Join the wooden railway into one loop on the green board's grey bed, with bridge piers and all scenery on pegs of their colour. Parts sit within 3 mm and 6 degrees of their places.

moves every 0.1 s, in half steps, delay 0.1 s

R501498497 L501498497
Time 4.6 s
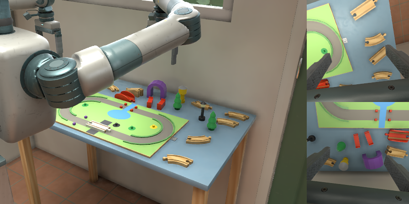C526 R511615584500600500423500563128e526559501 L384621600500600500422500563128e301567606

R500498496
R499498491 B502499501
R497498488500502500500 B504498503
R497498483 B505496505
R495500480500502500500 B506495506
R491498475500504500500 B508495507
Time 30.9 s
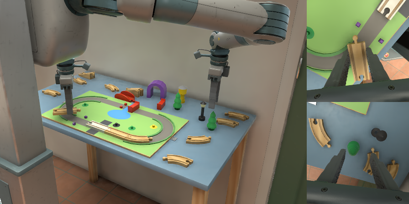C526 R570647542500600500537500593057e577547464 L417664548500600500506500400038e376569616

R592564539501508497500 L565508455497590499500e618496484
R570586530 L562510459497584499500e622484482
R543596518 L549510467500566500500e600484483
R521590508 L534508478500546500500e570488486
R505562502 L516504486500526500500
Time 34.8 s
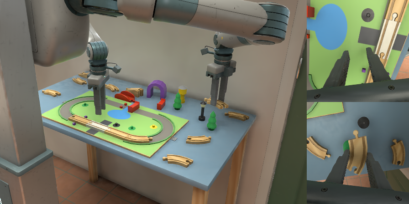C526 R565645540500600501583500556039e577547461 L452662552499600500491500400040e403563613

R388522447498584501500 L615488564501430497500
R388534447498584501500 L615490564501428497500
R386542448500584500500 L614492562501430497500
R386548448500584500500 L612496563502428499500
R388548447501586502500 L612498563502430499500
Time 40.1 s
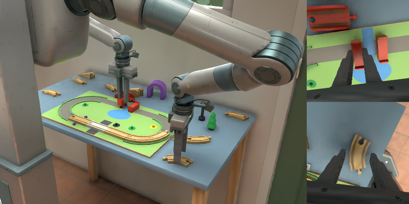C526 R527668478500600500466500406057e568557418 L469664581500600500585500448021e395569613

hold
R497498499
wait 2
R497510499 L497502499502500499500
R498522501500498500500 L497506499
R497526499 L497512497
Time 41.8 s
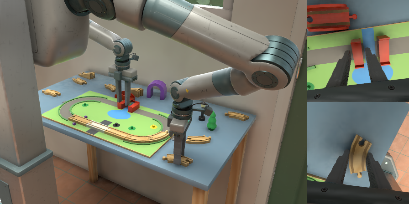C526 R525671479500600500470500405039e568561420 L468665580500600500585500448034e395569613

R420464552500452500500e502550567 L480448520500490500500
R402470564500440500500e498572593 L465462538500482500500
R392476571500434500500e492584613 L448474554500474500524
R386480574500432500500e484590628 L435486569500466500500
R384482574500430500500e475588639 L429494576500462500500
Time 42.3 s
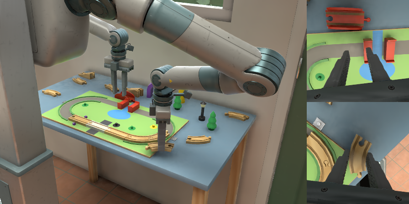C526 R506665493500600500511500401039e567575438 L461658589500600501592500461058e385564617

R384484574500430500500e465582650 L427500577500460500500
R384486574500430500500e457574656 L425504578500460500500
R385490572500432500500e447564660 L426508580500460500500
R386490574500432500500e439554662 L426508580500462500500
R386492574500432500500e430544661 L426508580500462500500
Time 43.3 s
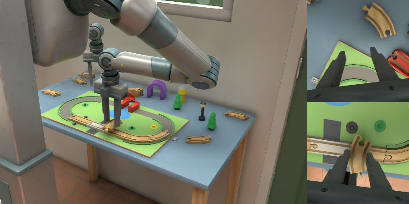C526 R458662525500600500591500458039e539596503 L431661623500600500598500518058e352561618

R386500574503432501500e400486624 L427510577501460502500
R387500571501430502500 L428512579500460500500
R388502573501430502500 L430512578500462500500
R388504573501430502500 L428512579500462500500
R388506573503432501500 L430512578503462501500
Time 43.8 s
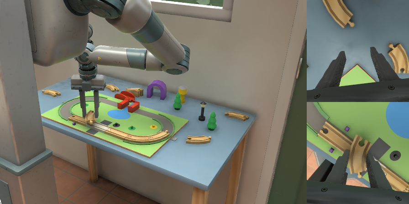C526 R434663541500600499600500508039e517592528 L415664640500600499589500545058e342560616

R387506571503432501500 L430512578503460501500e480496496
R391508569503434501500 L433510574503462501500
R400510565501438502500 L436510571500464500500
R420512552501450502500 L450508554500472500500
R444510536501466502500 L465506538500480500500
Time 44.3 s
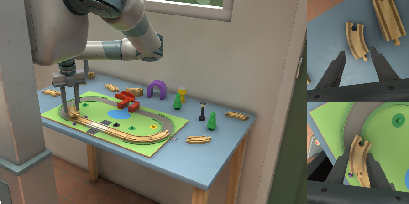C526 R412665555500600500585500552039e495586542 L401667656500600499574500567058e338560615

R471506518501480502500 L481502517
hold
L499498498503498501500
hold
L499498498
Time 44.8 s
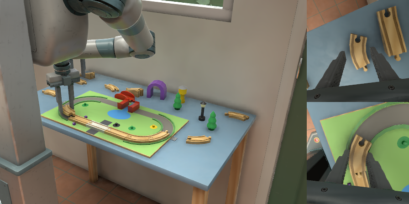C526 R408666558500600500580500559039e491585544 L399668659500600500571500571058e338560615

hold
hold
L501496497
R502498495 L503496497
R504500494 L505494496
hold
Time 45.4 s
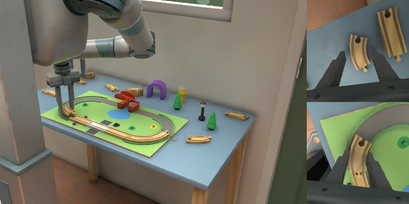C526 R408666558500600500581500559039e491586543 L399668659500600500571500571058e338560615

L503496497
R501498497
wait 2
R498498496502500499500 L500510496
R496498495 L500522496
R495500494 L500526496
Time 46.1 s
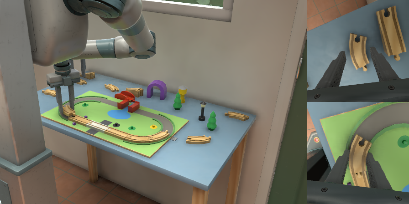C526 R408666557500600500581500559039e491586543 L399669658500600500571500571058e338561615

R496502495 L501518497
R498508496 L501510497
R501514497 L501504497500500500460
R501518497 L499500498500500500460
R501520497 L499496498500500500460
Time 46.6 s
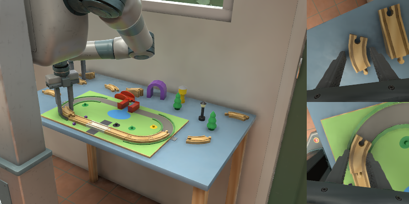C526 R408668557500600500581500559039e490587543 L399673658500600500571500571040e339563614

L499496498500500500490
R501506497500500500512 L500494496500500500490
L501486488500504500490
R501496497 L502476475500508500500
R500486496 L503468453500514500500
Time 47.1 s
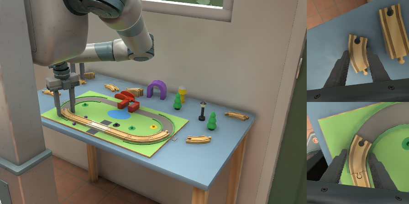C526 R408670557500600500581500559051e490588542 L399672658500600500571500570039e338562614

R503476497 L503468433500520500500
R515472493500498500500 L505470419500526500500
R532472488500494500500 L505474410500528500500e469482494
R563476478500486500500 L506476407498530501500
R591480468500480500506e591470492 L507478404498532501500
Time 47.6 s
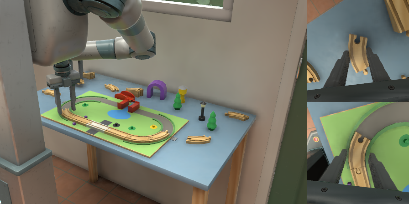C526 R411666556500600500579500561051e495585543 L400666643500600501582500557039e330558613

R616486461500476500500e613464482 L506482403498532501500
R627488456500474500500e622462473 L506484403499530498500
R631490454500474500500e624460463 L505488404499530498500
R632490453500472500500e623458457 L503492404498530501500
R632492453500472500500e622454449 L505494405498530501500
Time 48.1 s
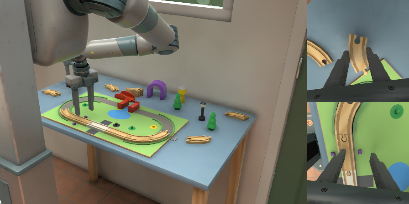C526 R435663548500600501567500574057e520577537 L401663623500600501593500537039e326557611

R633492455500472500500e619450444 L505496405498530501500
R632494453500472500500e614448437 L507498404500530500500
R632494453497472499500e611446430 L505500405500532500500
R632496453499474498500e605442426 L505502405500532500500
R633498455499474498500 L505506405500530500500
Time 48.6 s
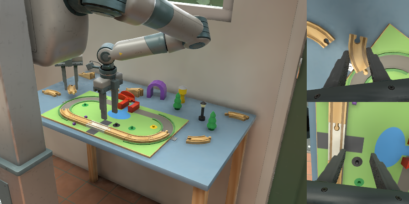C526 R463662539500600501550500586057e545566523 L402663604500600501599500515039e326559611

R632500453500472500500 L505508404498530501500
R632500453500472500500 L505508405498530501500
R632502453500472500500e586450389 L504508408498530501500
R631506456500472500500e577464375 L505508414499528498500
R633508455500472500500e570478359 L504508430499522498500
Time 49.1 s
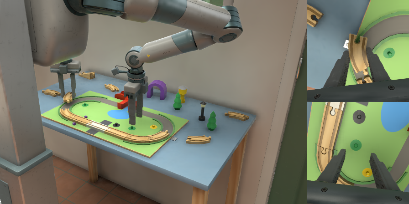C526 R491663530499600501532499595057e564556501 L403665585500600500600500493039e330565610

R632508453500474500500e559478359 L504506450500514500500
R632510453499474498500e549484357 L501504473500508500500
R633510455499472498500
R631512456499472498500e530476377
R631512456502472499500e521474383
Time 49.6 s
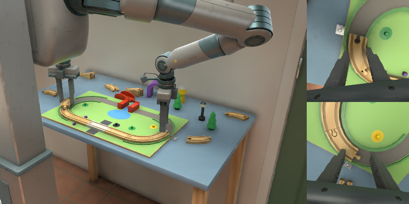C526 R520665520499600500512500599057e575551471 L404666577500600500599500484039e332568610

R627512456502472499500e514476399 L499498498
R618510460502474499500
R593508469499480498500e505484438
R564506477499486498500e501498453
R535504486e499504474
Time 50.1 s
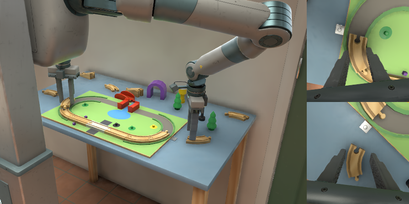C526 R544667512499600500494500600057e577547453 L404666577500600500599500484039e332568610

Re499506487
hold
R500498500
hold
hold
hold
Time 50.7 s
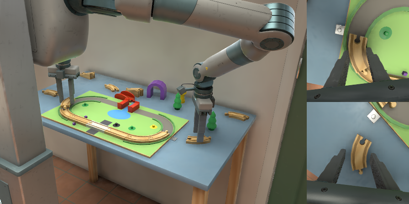C526 R548668511500600500492500600057e577547451 L404666577500600500599500484039e332568610

hold
R496498500 L497500499
L497502499
hold
L497500499
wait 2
R500512500500498500500 L493498499
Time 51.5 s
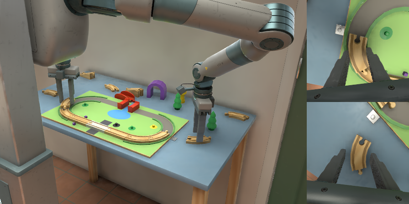C526 R547668511500600500492500600057e577547452 L404666577500600500599500484039e332568610

R501522502 L489498500
R501526502500498500500 L489502500
R500518500 L494504501500498500500
R498510501 L496510500
R498506501500500500460 L497514499
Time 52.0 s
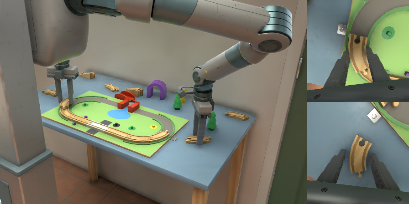C526 R547672512500600500491500600057e577550453 L402667577500600500599500485039e331568609

R497502499500500500460 L498518496
R499498498500500500460 L498518496
R499498498500500500490 L499514498
R497496499500498500490 L500506500500500500512
R495486502500492500490
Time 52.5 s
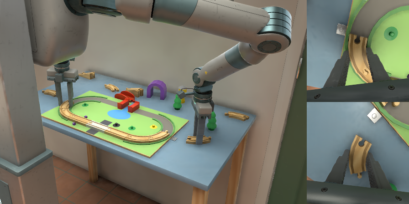C526 R547673512499600500491500600039e577550454 L402670577500600500599500485039e331569609

R487476506502484499500 L499496498
R475470513502468499500 L497486499
R465470520500452500500 L496476502
R456472529500440500500e501488550 L490472511502492499500
R452476530500434500500e500486559 L480474524502478499500
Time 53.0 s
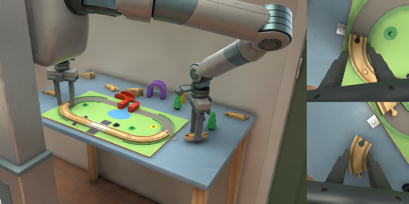C526 R543668514500600500471500596039e577548457 L402668577500600500599500485051e330568609

R451478533500432500500e498492558 L462482548500456500500
R450482531500430500500e495508546 L449486571500436500506
R448486530500430500500 L436492591500420500500
R448492530500430500500 L427498601500412500500
R450496531500430500500 L424502605500408500500
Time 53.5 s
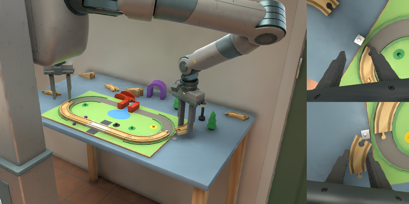C526 R533664521500600500428500569039e576548468 L393665590500600500597500525057e316560605

R450500531500430500500 L425506606500406500500
R452504530500432500500 L428508603500408500500
R456506529500438500500 L431510595502416499500
R465508520500450500500e488516541 L446510575503434501500
R475508513501466502500e490522522 L460508553503452501500e489490494
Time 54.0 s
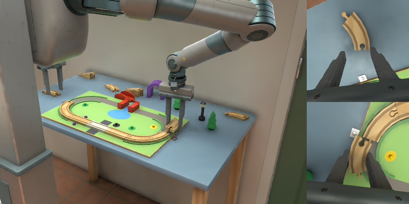C526 R523665528500600499404500527039e573549481 L378667612500600499561500579057e306555600

R485506507501480502500e494518507 L480504529e499494503
L490500511500488500500
L498498501
hold
hold
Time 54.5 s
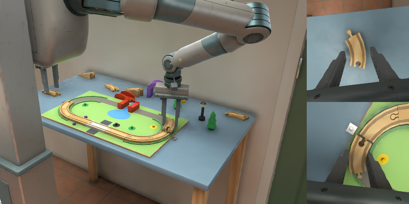C526 R521666530499600499401499515039e573551482 L374668617500600499548501588057e305554600

hold
hold
R501498497
R503498497 L503498497
hold
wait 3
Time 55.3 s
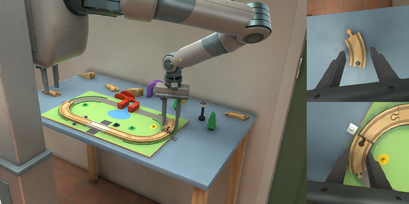C526 R521666530499600499401499515039e573551481 L375668617500600500548500588057e305554600

R493498499502500499500 L499510498
R487500501 L498522496503500501500
R487502501501500497500 L498524496
R492506501 L498520496
R496510500
R498516496 L502504499500500500460
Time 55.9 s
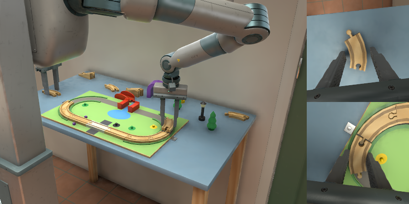C526 R519667530501600500401501515039e572553483 L374672617500600500548500588057e307556600

R498518496 L502500499500500500460
R500520496 L501498497500500500460
L501498497500500500490
R499506498500500500512 L501496497500498500490
R499500498 L506486495500494500490
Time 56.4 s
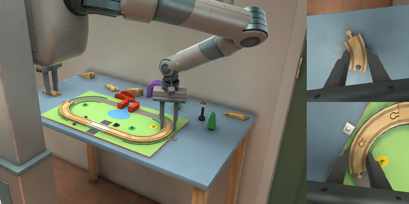C526 R519670530501600500401501515039e571555484 L375672617499600500548500588039e307557600

R499496498 L517476488500486500500
R499486498 L533468481500472500500
R502476499 L547468472500460500500
R511464504500502500500 L559472465500450500500
R524454515500504500500 L566476461500444500500
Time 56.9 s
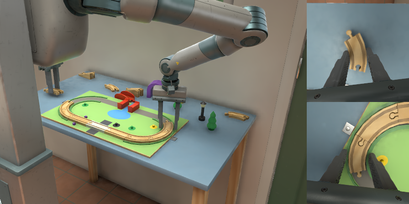C526 R519668530501600500401501515051e572553483 L380668614500600500532500595039e309557601

R547444531500508500500 L569480458500442500500
R570438547500512500494 L570484460500440500500
R588436559500514500500 L569488458500440500500
R598436565502516499500e509444496 L569492458500440500500
R601442568502516499500 L568496460500440500500
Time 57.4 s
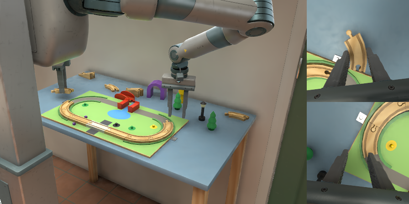C526 R532656539501600500403501522045e575543481 L395664606499600500489500599039e318565604

R602448570500518500500 L568500460500440500500e559540515
R599462567500516500500 L565504459500442500500e560542512
R592476562500516500500 L562506463500446500500
R572490548502512499500 L549506471500458500500
R551498534502508499500 L535506480499470498500
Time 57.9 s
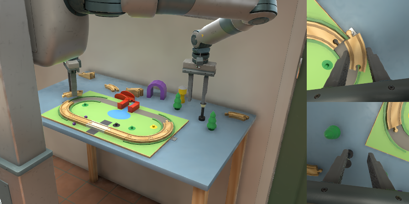C526 R553648553500600500406500534045e574538483 L409665598499600500450500586039e329573606

R527502516 L518504487
L507502492
L501500497500498500500
R500498500
hold
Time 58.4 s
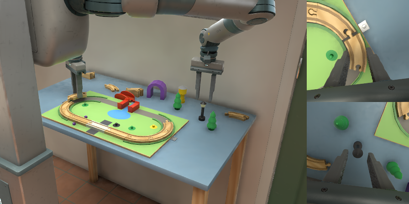C526 R558648556500600500407500536045e574538484 L412666596499600499441500581039e331575606

L499498498
hold
hold
R497498499 L497498499
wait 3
R499516498 L501498493502498499500
R499534498 L503500488
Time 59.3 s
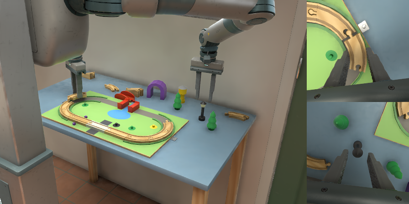C526 R558649557500600500407500536045e574538484 L412666596499600499441500581039e331575606

R499550498 L505502487502498499500
R498552496 L503504492
R499540498500502500500 L501510497
R499526498 L499516498
R499512498 L499518498
